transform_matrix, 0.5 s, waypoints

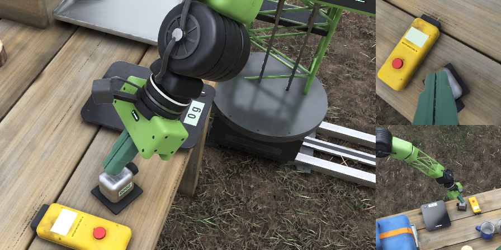R 985 -225 916, 41 -41 -82, -70 -71 0, 0. Camera 1288 -51 1433, -64 -13 -76, -30 95 8
matrix: 0.581 -0.701 0.413 0.985 -0.572 -0.713 -0.406 -0.225 0.579 0.000 -0.815 0.916; gripper: 0.000

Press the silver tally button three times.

matrix: 0.581 -0.701 0.413 0.985 -0.572 -0.713 -0.406 -0.225 0.579 0.000 -0.815 0.911
